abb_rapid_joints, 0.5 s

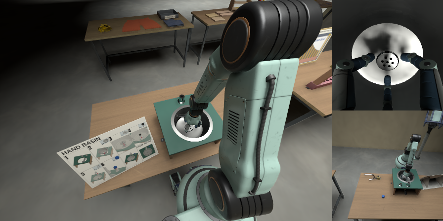R joints 9 24 135 4 15 37, 317 -52 116, -1 0 -100, 66 -75 -1, 68, tips 0 -42 147, 36 21 147, -37 21 146. Torso joints 285. Base. Camera 41 190 784, 54 -16 -83, -28 -96 0
MoveAbsJ [8.7,23.6,135.1,3.9,14.6,36.5], vmax, fine, tool0;
g_MoveTo 68.0;
Set_thumb [0.0,-41.9,146.6];
Set_index [36.3,20.9,146.8];
Set_middle [-36.6,21.0,146.5];
Set_torso [284.9];
Set_base [0.0,0.0,0.0];

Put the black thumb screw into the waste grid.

MoveAbsJ [16.6,9.0,136.0,5.0,26.1,23.4], vmax, fine, tool0;
g_MoveTo 68.2;
Set_thumb [0.0,-42.1,146.6];
Set_index [36.6,21.2,146.8];
Set_middle [-36.0,20.5,146.6];
Set_base [0.0,-0.2,0.0];
